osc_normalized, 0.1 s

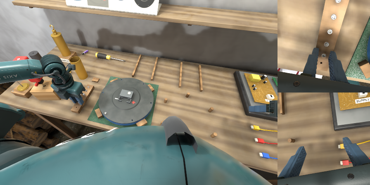R 412 -364 133, 49 4 -87, 9 -100 0, 76. L 337 367 34, -1 0 -100, -1 -100 0, 22. Base. Head 14 53. Camera 101 18 516, 58 15 -80, 24 -97 0

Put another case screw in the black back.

[0.000, 0.000, 0.000, 0.000, 0.000, 0.000, -0.39, 0.000, 0.000, 0.000, 0.006, 0.003, 0.001, 0.60, 0.000, 0.000, 0.000, 0.000, 0.000]
